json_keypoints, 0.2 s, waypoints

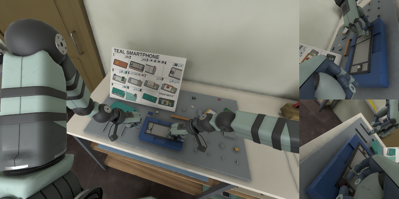R 439 25 43, 0 1 -100, -4 100 1, 7, tips 15 25 90, 15 52 92, 6 37 57, -8 34 52. L 410 208 82, 9 -9 -99, -73 68 -13, 0, tips 18 -37 67, 15 -41 105, 5 -36 62, -8 -33 56. Base. Head 22 48. Camera 127 30 642, 62 25 -74, 37 -93 0
{"right": {"points": [439.6, 23.4, 163.0, 440.0, 11.2, 42.9, 438.8, 38.2, 43.2], "thumb": [14.6, 24.7, 90.4], "index": [15.1, 51.8, 91.8], "middle": [5.6, 36.9, 57.4], "ring": [-8.3, 33.8, 51.8]}, "left": {"points": [399.3, 218.8, 201.2, 402.9, 214.8, 80.9, 417.5, 201.3, 83.5], "thumb": [17.5, -37.2, 67.3], "index": [14.7, -40.7, 104.8], "middle": [4.9, -36.3, 62.4], "ring": [-8.2, -33.4, 56.1]}, "base": [0.0, 0.0, 0.000], "head": [0.380, 0.835]}

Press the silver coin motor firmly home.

{"right": {"points": [439.7, 23.1, 162.9, 439.9, 11.7, 42.8, 438.9, 37.2, 43.1], "thumb": [14.6, 26.7, 90.4], "middle": [5.6, 36.9, 61.4], "ring": [-8.3, 33.8, 54.8]}, "left": {"points": [411.8, 195.7, 191.1, 425.7, 182.3, 72.3, 440.0, 169.1, 77.1], "thumb": [17.6, -37.3, 67.6], "index": [14.3, -41.3, 104.8], "middle": [4.9, -36.1, 62.5], "ring": [-8.2, -33.2, 56.3]}, "base": [0.0, -0.4, 0.000]}
